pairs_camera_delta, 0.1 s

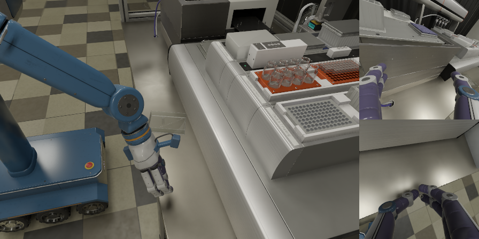R -36 161 587, 34 83 44, -2 48 -88, 1, tips 0 -9 146, 12 7 146, -12 10 147. L -149 -588 1064, 86 50 4, -24 48 -85, 126, tips 0 75 145, 12 -74 147, -12 -74 147. Camera 589, 3 -71 -70

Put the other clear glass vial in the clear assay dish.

R: position x=+0 y=+1 z=+1 rotation rx=-0.1 ry=-0.1 rz=+0.2 grip=-1 thumb thumb_x=+0 thumb_y=+2 thumb_z=-1 index index_x=+0 index_y=+0 index_z=+0 middle middle_x=+0 middle_y=-2 middle_z=-1 | L: position x=+1 y=+1 z=+0 rotation rx=+0.0 ry=+0.0 rz=+0.1
